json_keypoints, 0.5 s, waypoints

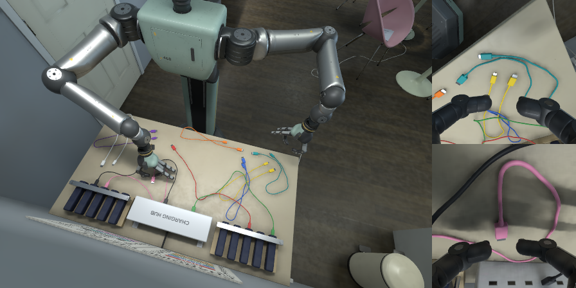R 544 -31 28, 39 16 -90, -32 95 3, 24, tips 0 -22 129, 23 101 131, 0 20 131, -23 98 133. L 259 568 139, 19 -15 -97, 62 78 0, 24, tips 0 22 129, 23 -102 129, 0 -20 130, -23 -102 129. Base. Camera 768 305 966, -46 -8 -89, -26 96 5
{"right": {"points": [496.6, -50.0, 137.0, 551.1, -51.5, 27.9, 537.0, -9.8, 29.1], "thumb": [0.0, -21.7, 128.6], "index": [23.0, 100.8, 130.8], "middle": [0.0, 20.0, 130.5], "ring": [-23.0, 97.8, 133.4]}, "left": {"points": [236.7, 585.5, 255.1, 273.1, 585.4, 138.6, 245.4, 550.8, 138.4], "thumb": [0.0, 22.0, 128.9], "index": [23.0, -102.2, 129.1], "middle": [0.0, -20.0, 130.5], "ring": [-23.0, -102.3, 129.4]}, "base": [0.0, 0.0, 0.000]}

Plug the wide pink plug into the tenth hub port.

{"right": {"points": [497.5, -50.0, 114.8, 552.0, -51.3, 5.7, 537.9, -9.7, 7.0], "thumb": [0.0, -20.9, 128.0], "index": [23.0, 103.1, 128.6], "middle": [0.0, 20.0, 130.2], "ring": [-23.0, 102.4, 128.9]}, "left": {"points": [236.7, 585.5, 255.1, 273.1, 585.3, 138.6, 245.5, 550.9, 138.4], "thumb": [0.0, 21.8, 128.9], "index": [23.0, -102.3, 129.0], "middle": [0.0, -20.1, 130.4], "ring": [-23.0, -102.2, 129.5]}}
